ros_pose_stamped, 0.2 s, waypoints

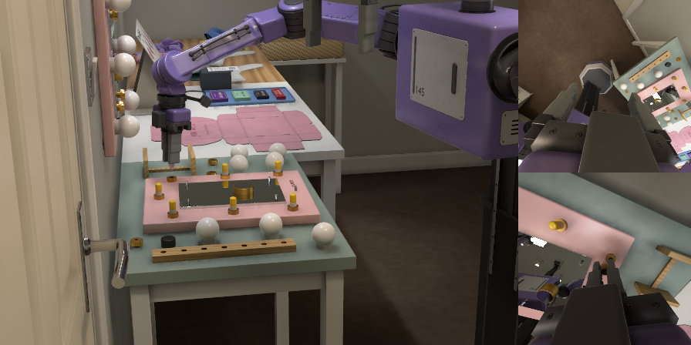R 546 -491 89, 7 3 -100, 34 -94 0, 14. L 420 180 453, 0 0 -100, 46 -89 0, 94. Base. Camera 968 1364 662, -31 -90 -31, -94 33 -2
right_pose: {position: {x: 0.5457, y: -0.4914, z: 0.0894}, orientation: {x: -0.985, y: -0.170, z: -0.038, w: 0.009}}
right_gripper: {position: 0.0135}
left_pose: {position: {x: 0.4196, y: 0.1796, z: 0.4533}, orientation: {x: 0.971, y: 0.239, z: 0.000, w: 0.001}}
left_gripper: {position: 0.0940}
base: {forward: 0.0000, left: 0.0000, turn_left: 0.000}

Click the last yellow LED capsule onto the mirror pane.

right_pose: {position: {x: 0.5437, y: -0.5053, z: 0.0722}, orientation: {x: -0.985, y: -0.170, z: -0.038, w: 0.006}}
right_gripper: {position: 0.0004}
left_pose: {position: {x: 0.4198, y: 0.1801, z: 0.4533}, orientation: {x: 0.971, y: 0.239, z: 0.000, w: 0.001}}
